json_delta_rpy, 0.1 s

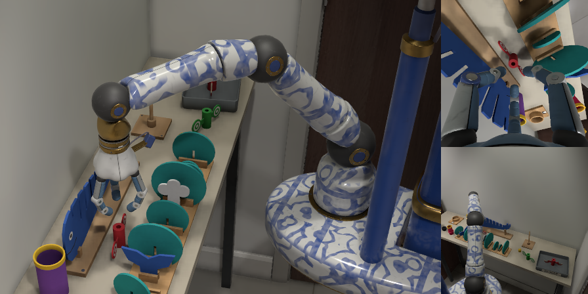R 429 409 119, 0 0 -100, -68 73 0, 35, tips 0 -25 147, 22 13 147, -22 13 147. Base. Camera -233 1362 1135, 33 -73 -60, -90 -44 3

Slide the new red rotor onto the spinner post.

{"arm": {"position": {"x": 0.3, "y": 0.0, "z": -5.0}, "rotation": {"roll": 0.0, "pitch": 0.0, "yaw": 1.6}}}
